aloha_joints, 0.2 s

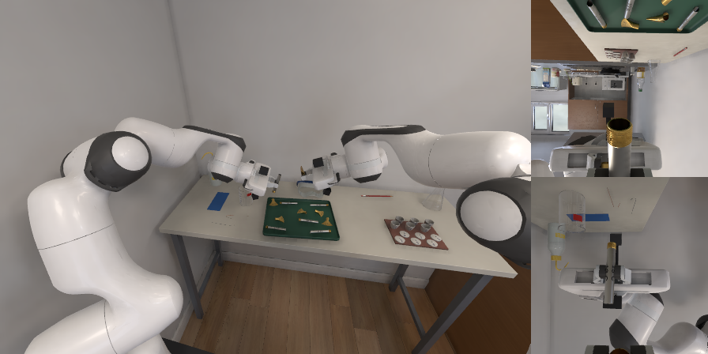R joints 6 23 19 97 73 59 -111, 660 38 271, -5 93 -35, -100 -6 1, 14. L joints -47 28 58 114 66 56 -121, 666 155 214, 10 -96 -27, 99 11 -3, 12. Camera -76 21 689, 84 20 -51, 23 -97 0
[-0.825, 0.485, 1.011, 1.989, 1.152, 0.972, -2.120, 0.15, 0.099, 0.394, 0.340, 1.695, 1.273, 1.038, -1.937, 0.17]

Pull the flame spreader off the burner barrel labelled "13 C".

[-0.793, 0.429, 0.959, 1.976, 1.048, 0.945, -2.016, 0.00, 0.149, 0.377, 0.300, 1.690, 1.103, 0.986, -1.816, 0.00]
